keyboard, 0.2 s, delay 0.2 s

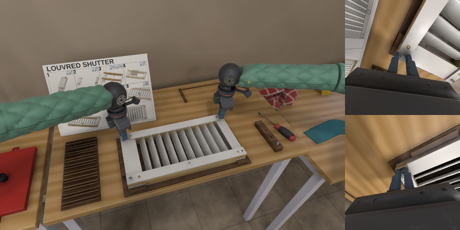R 219 675 694, 0 100 0, 4 0 -100, 10. L -195 675 573, 0 100 0, 53 0 -85, 20. Base. Camera 736, 0 70 72, 100 -1 0

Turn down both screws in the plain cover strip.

R> z15 L> x20
